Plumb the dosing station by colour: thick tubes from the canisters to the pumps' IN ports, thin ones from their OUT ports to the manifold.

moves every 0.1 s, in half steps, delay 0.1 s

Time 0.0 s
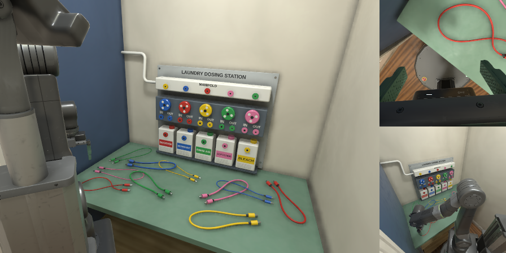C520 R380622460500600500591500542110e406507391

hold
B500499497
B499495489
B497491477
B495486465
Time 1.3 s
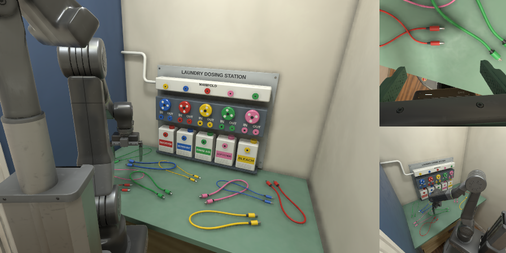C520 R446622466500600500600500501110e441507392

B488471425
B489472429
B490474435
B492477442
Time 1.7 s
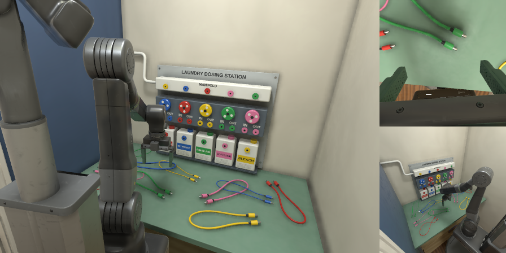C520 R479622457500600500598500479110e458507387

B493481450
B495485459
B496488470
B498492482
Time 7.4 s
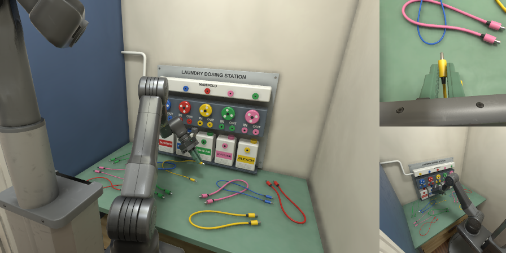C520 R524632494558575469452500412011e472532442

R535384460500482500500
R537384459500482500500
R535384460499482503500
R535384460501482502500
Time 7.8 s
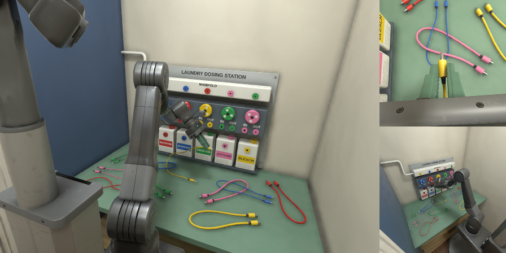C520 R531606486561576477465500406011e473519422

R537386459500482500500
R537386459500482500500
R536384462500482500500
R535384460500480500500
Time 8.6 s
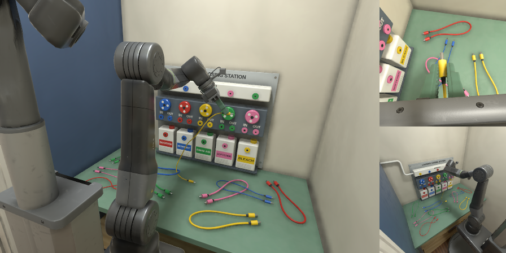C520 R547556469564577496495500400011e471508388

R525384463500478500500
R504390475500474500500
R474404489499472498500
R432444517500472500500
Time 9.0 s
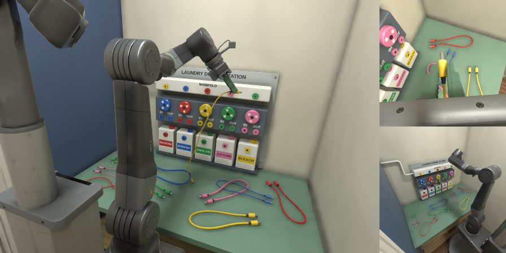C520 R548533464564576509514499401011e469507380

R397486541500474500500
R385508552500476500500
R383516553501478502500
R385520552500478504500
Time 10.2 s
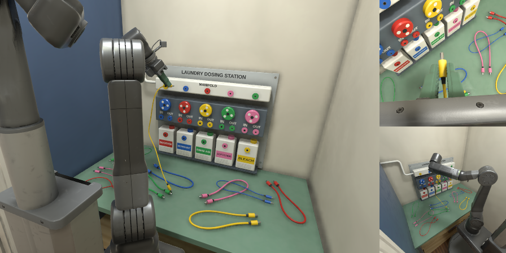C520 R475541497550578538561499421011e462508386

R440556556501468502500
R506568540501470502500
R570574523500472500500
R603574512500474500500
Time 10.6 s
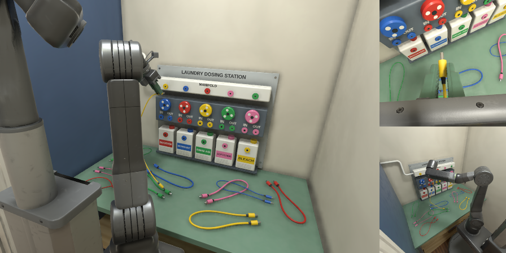C520 R474555507540578548577499436011e462508388

R607574507503478501500
R608574504503480501500
R608574504502482499500
R604576506503482496500
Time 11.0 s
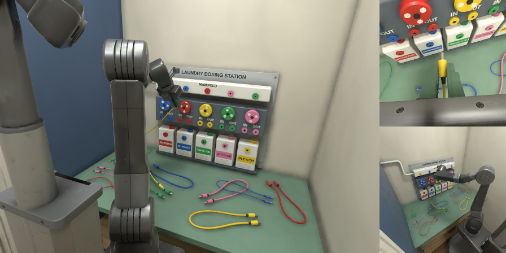C520 R496570508532577555586500450011e466508387

R601580508503484498500
R599584509503486498500
R595584514503486498500
R587580525503488498500
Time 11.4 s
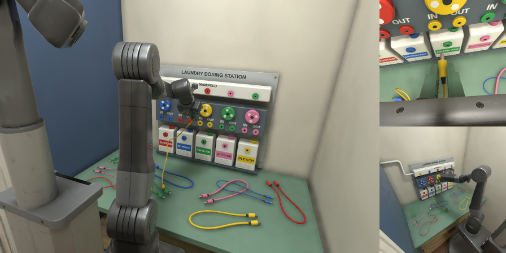C520 R517588511526575560592500461011e471510396

R578570537503490498500
R553544542
R529518539
R510502522
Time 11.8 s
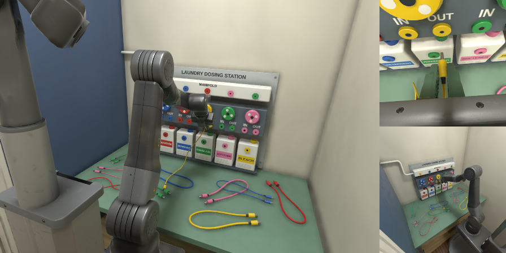C520 R530599520524574563594500465011e477514410

hold
hold
hold
hold
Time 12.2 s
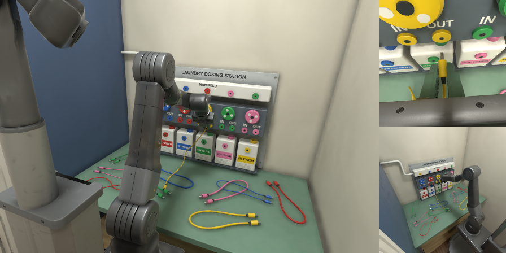C520 R530599521524574563594500465011e478514410

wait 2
R504498507497500502500
R507498517491500505500
R509500520490500503500
R508498518492500502500
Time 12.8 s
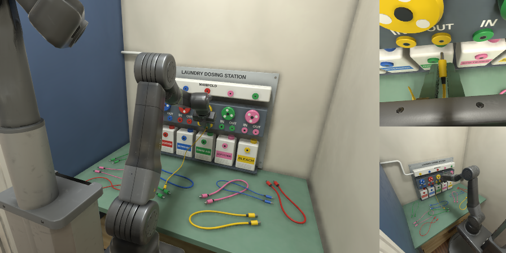C520 R531599524522577559594500465011e479516414

R506498515
R505498513
R504498511
R505496513
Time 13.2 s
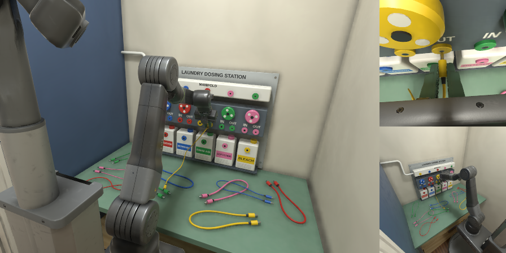C520 R532599527522579557594500465011e480518418

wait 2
R504496511
R503496510
hold
R501496511
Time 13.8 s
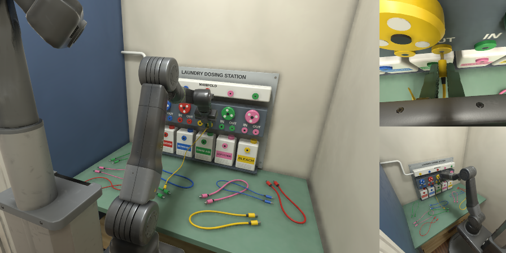C520 R532599527521580556594500465011e480518418

R501498511
R503500510
hold
R505500509
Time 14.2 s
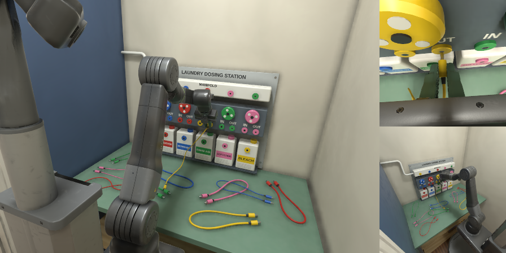C520 R532599527521580556594500465011e480518418

R505498509
R507496508
R505496509
R503494510
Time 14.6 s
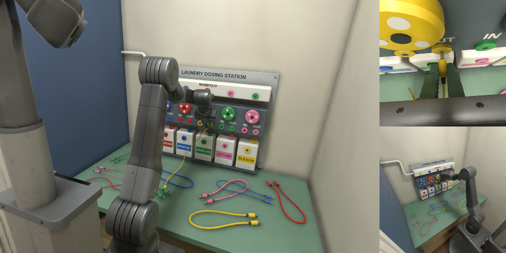C520 R532599527521580556594500465011e480518418

R505496513
R506498515
hold
R506498515
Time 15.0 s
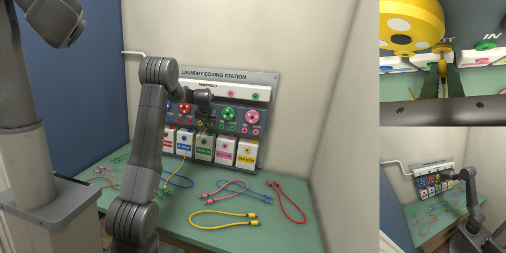C520 R532599527521580556594500465011e480518418

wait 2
R505496513
R503494510
R501494511
R500496512
R501500511
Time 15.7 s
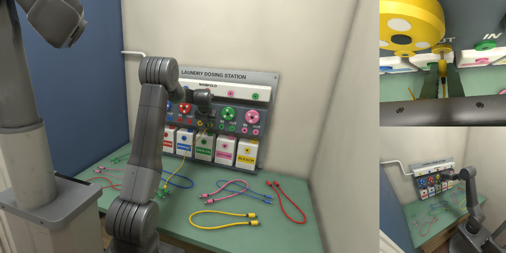C520 R532599527521580555593500464011e480518418

R503502510
R505502509
R507502508
R509498509
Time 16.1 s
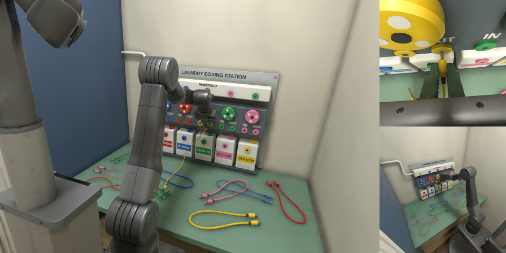C520 R532599527521580557594500465011e480518418

R508496510
R505494509
R503494510
R505496513
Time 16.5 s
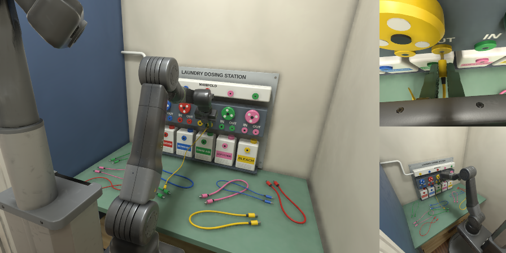C520 R532599527521580556594500465011e480518418

R506498515
hold
hold
R503498505
R499498494
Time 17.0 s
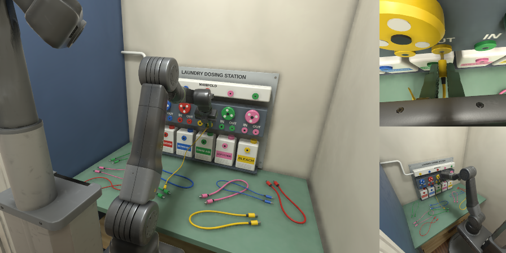C520 R532599527521580556594500465011e480518418

R496498484
R491498475
R490498474
R491498475
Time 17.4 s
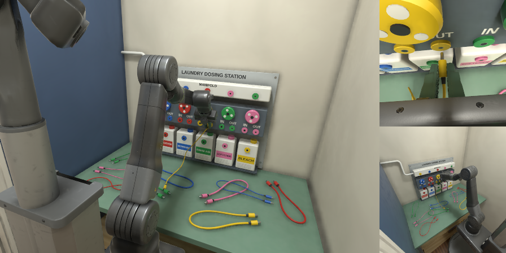C520 R532599524522579558594500465011e479516414

R493498483
hold
hold
hold
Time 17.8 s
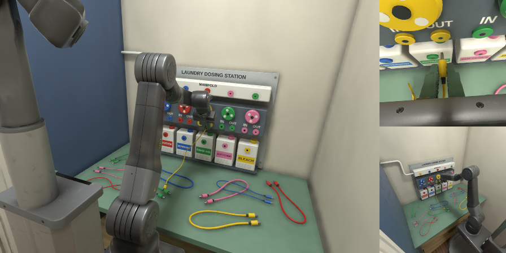C520 R530599521522579557594500465011e478515412

R501498506504500500500
R506496515510500497500
R509496520511500496500
R506498519510500497500
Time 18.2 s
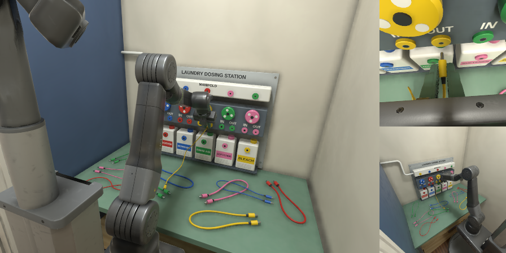C520 R532598524523575561594500465011e479516414

R505498518
R505498513502500499500
R504498511
R504498511
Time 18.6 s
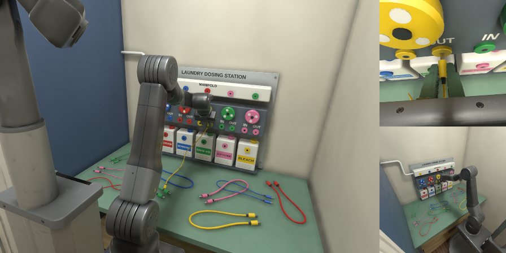C520 R533598528524574563593500465011e480517416

hold
hold
hold
R505500513503500498500
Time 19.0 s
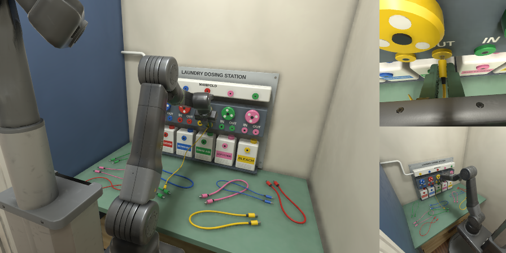C520 R533598528524574563593500464011e480517417

R508500523
R512500530506500499500
R514500538
R512500534
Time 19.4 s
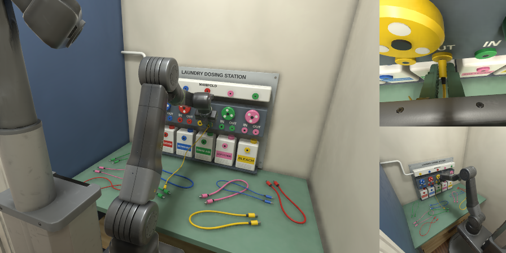C520 R534598530523574563594501465011e481519419

R510502526507500496500
R506500515507500496500
R500500504505500497500
R501500502503500498500
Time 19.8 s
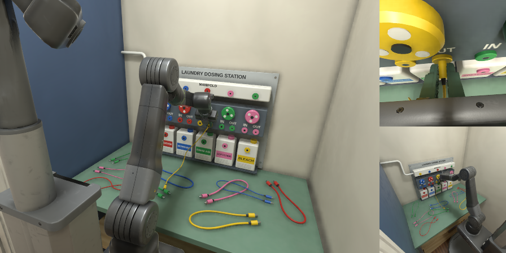C520 R534598530524574563593500464011e480518418

R501500502
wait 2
R500500500500500500500
R499500498
R498500497
R496500493
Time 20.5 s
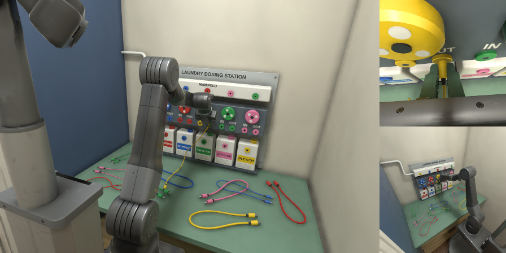C520 R534598530524573563593500464011e480518418

hold
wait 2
R498498497500500500500
hold
hold
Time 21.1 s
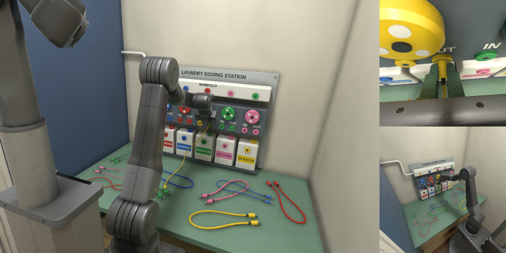C520 R534598530524573564593500464011e480518418

hold
R499498498
hold
hold
hold
R499498498500500500519
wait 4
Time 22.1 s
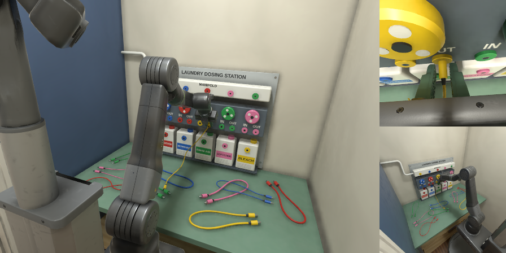C520 R534598530524573564593500464030e480518418

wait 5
R496498497498500501500
hold
R496500497
hold
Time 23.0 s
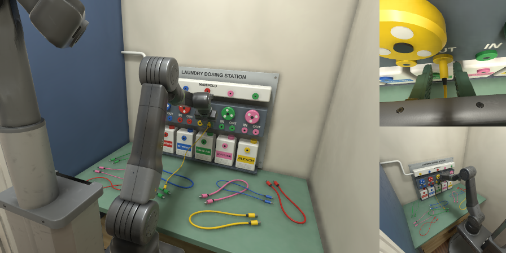C520 R533598530524574563593500464030e480518418

hold
R500496496
R493482479
R484466459500496500503
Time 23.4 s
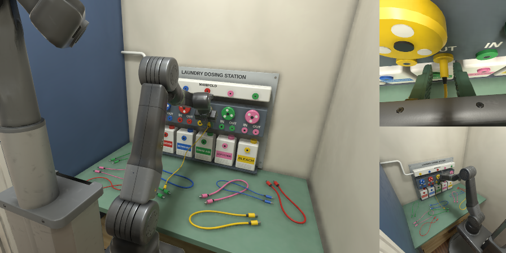C520 R533597529524574563593500464030e479517416

R469458444497484502500
R455466440492468502500
R443486447488452502500
R435506456483438503500
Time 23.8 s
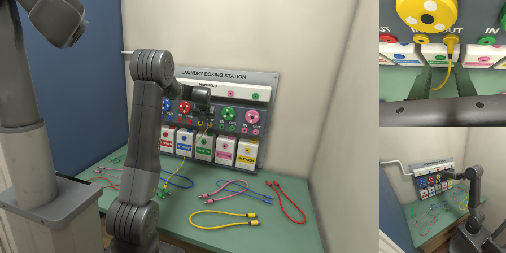C520 R524591517509577563599500486033e477512404

R431522463482426501500
R430530464485418497500
R433536462486414496500
R435538461488412495500
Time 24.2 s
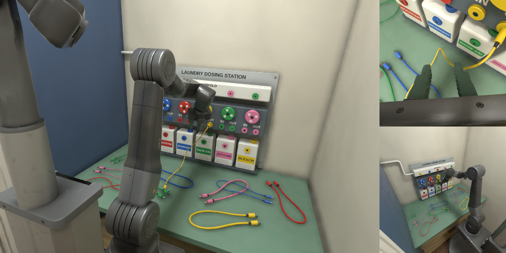C520 R509597509477584549590499543033e479513405

R437538460490412494500
R437538460493414495500
R439538461494414494500
R443540459494414494500
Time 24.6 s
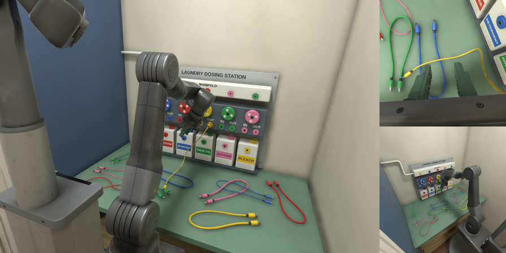C520 R496605500458588522545500589033e480515412

R444540456497414495500
R446542457500414496500
R449544457499414498500
R455548461498416501500
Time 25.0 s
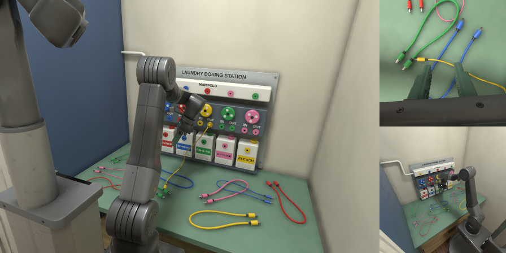C520 R484615491456589491482500598033e477519420

R468560463497416506500
R481572462493416513500
R495586462486418517500
R503596460482424517500
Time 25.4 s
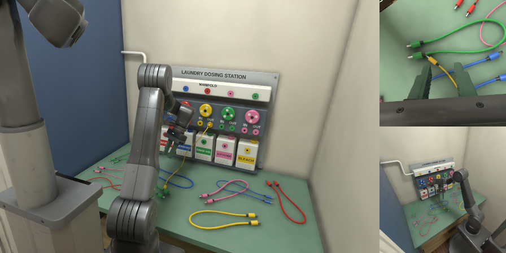C520 R479630483464585460427501568033e475527435

R502600462484440513500
R499596466489458509500
R497574474495478503500
R497548481
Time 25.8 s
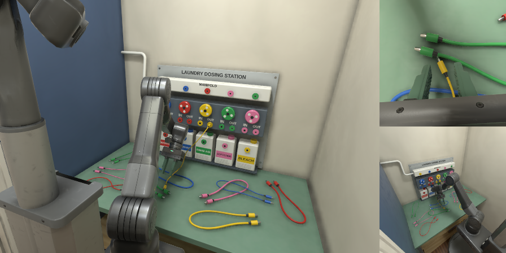C520 R479651477475578442408500540033e473538449

R499522489
R500506496500500500500
hold
R500498500
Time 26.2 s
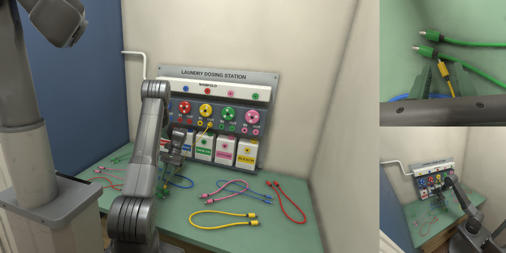C520 R479654476475578442408500540033e473540450

hold
hold
R498510497503502498500
R496522493
R495530491504502500500
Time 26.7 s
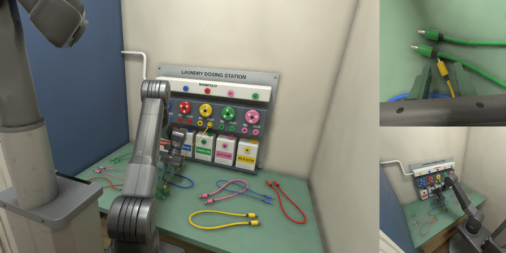C520 R478656475475578443409501540033e472540450

R495534491
R498528492
R499518494500500500467
hold
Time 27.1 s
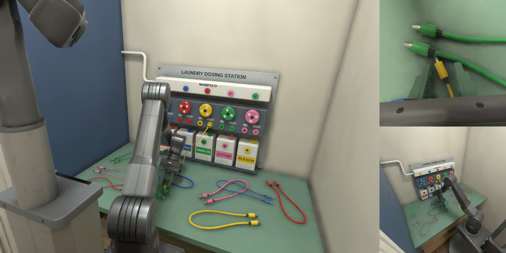C520 R478662474475579444409500541033e473542452

R499500498
hold
hold
hold
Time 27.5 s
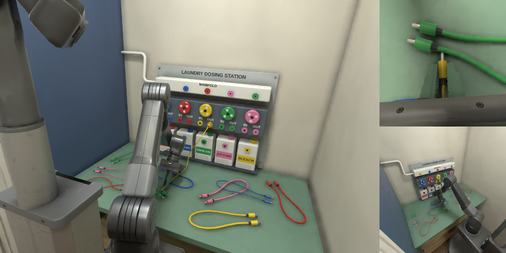C520 R478662474475579444409500541011e472542453

hold
hold
hold
R501476497
